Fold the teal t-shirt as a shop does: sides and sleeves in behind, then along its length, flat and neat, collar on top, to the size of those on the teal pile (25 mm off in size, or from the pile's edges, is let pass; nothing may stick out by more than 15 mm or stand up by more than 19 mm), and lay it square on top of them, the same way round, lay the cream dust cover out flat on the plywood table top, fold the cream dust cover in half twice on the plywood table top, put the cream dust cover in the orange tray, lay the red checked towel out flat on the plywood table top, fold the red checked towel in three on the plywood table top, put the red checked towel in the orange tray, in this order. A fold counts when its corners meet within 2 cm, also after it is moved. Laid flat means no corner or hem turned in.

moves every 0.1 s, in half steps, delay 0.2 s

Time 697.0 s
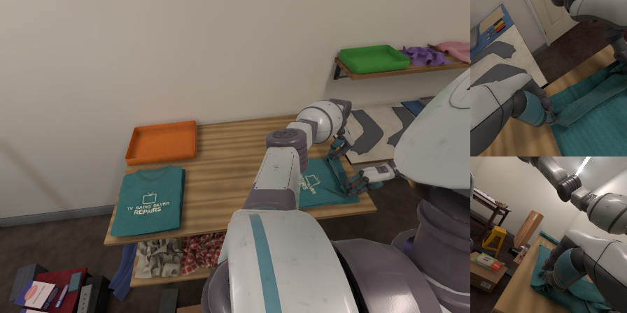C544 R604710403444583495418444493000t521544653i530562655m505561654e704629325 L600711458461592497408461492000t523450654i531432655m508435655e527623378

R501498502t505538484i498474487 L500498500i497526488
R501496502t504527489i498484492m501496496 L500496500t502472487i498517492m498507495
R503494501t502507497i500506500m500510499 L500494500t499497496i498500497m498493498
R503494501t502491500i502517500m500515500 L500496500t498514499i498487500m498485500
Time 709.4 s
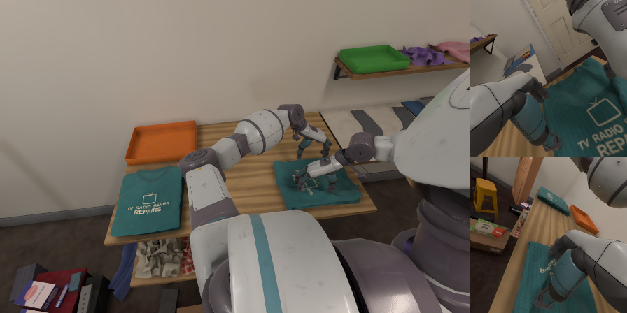C544 R565702403499600501401499514100t521498653i530618655m506618654e690622352 L571699448500600500400500490103t521503653i530380655m506381655e464634372

R494506473500474500500 L490524490500502500500
R496520484499480498500 L494528494t500501500
R497532490497488499500 L495528496e501506497
R499534494498492501500 L499524498
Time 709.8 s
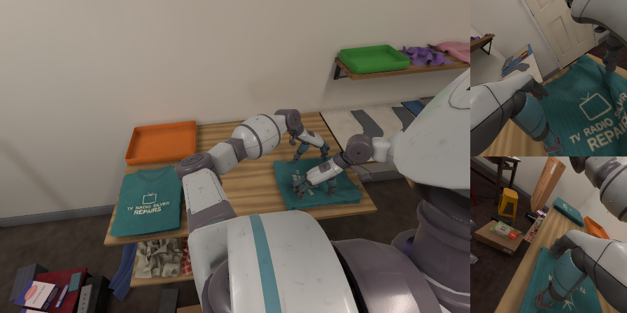C544 R564703398500600501400500496100t521498653i530618655m506618654e689623353 L569704446500600500400500491118t521511653i530373654m506373655e462637370

R501526497500494500500 L499516498
R501514497 L501510497
hold
hold
